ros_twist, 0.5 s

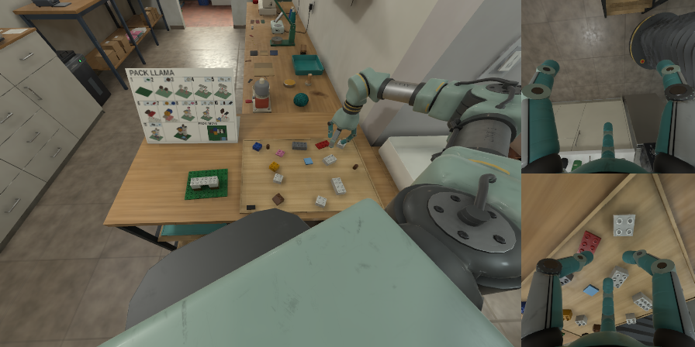R 412 -549 910, 0 1 -100, -100 8 0, 49, tips 0 -33 146, 28 16 147, -28 16 146. L 291 448 1167, 0 0 -100, 0 -100 0, 142, tips 0 82 147, 71 -41 147, -71 -41 147. Base. Head -27 56. Camera 87 -32 1439, 50 -25 -83, -45 -89 0

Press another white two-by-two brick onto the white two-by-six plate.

right_twist: {linear: {x: -0.006, y: -0.040, z: -0.020}, angular: {x: 0.00, y: 0.00, z: 0.00}}
right_gripper: {position: 0.050}
right_thumb: {thumb_x: 0.000, thumb_y: 0.000, thumb_z: 0.000}
right_index: {index_x: 0.000, index_y: 0.000, index_z: 0.000}
right_middle: {middle_x: 0.000, middle_y: 0.000, middle_z: 0.000}
left_twist: {linear: {x: 0.000, y: -0.001, z: 0.001}, angular: {x: 0.00, y: 0.00, z: 0.00}}
left_gripper: {position: 0.142}
left_thumb: {thumb_x: 0.000, thumb_y: 0.000, thumb_z: 0.000}
left_index: {index_x: 0.000, index_y: 0.000, index_z: 0.000}
left_middle: {middle_x: 0.000, middle_y: 0.000, middle_z: 0.000}
cmd_vel: {linear: {x: 0.000, y: 0.000}, angular: {z: 0.000}}
head: {pan: 0.00, tilt: 0.00}
